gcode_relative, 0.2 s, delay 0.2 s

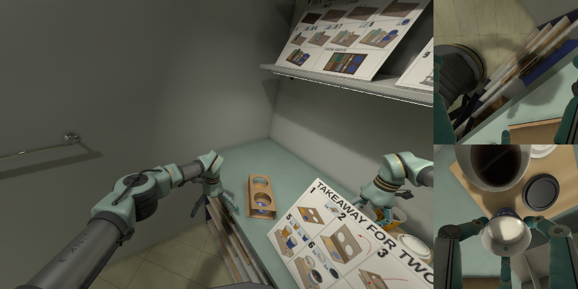R 410 -620 94, 0 0 -100, -72 70 0, 70, tips 0 -42 146, 37 21 147, -38 22 147. L 578 -60 33, 1 0 -100, 100 3 1, 142, tips 0 109 127, 93 -54 131, -95 -55 129. Base. Camera 115 -16 652, 83 -11 -54, -13 -99 0

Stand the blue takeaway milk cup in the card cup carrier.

T1 G91 G1 X25.5 Y33.3 Z12.9 A0.0 B0.0 C0.0 S54.8
T1 M100 (middle) -0.9 -0.5 0.5
T2 G91 G1 X-0.3 Y0.1 Z0.3
